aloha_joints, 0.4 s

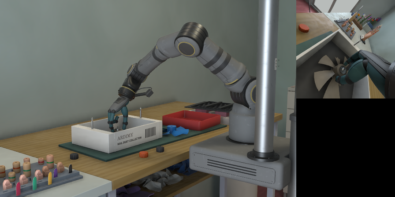R joints 122 -46 119 100 83 73 -114, 471 196 56, 0 0 -100, 15 99 0, 25, tips 13 12 105, 12 63 106, 5 36 62. Torso joints 458. Base. Camera -517 1225 385, 63 -76 -15, -77 -63 -1
[2.121, -0.799, 2.085, 1.754, 1.456, 1.271, -1.997, 0.31, 0.013, 0.012, 0.105, 0.012, 0.063, 0.106, 0.005, 0.036, 0.062, 0.458, 0.000, 0.000, 0.000]

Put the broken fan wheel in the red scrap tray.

[2.123, -0.807, 2.093, 1.757, 1.466, 1.265, -2.005, 0.07, 0.013, 0.018, 0.104, 0.013, 0.054, 0.105, 0.005, 0.036, 0.062, 0.458, 0.000, 0.000, 0.000]
